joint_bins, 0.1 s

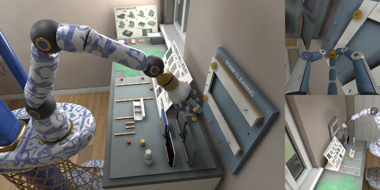R joints 12 22 7 95 -15 22 12, 684 -87 282, 65 -13 -75, 75 -7 66, 20, tips 0 -18 146, 16 9 146, -15 9 146. Torso joints 590. Base. Camera 460 -555 801, 3 74 -67, 100 -8 -4

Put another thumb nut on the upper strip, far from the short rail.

128 124 125 134 120 118 123 10 128 128 128 128 128 128 128 128 128 128 128 128 128
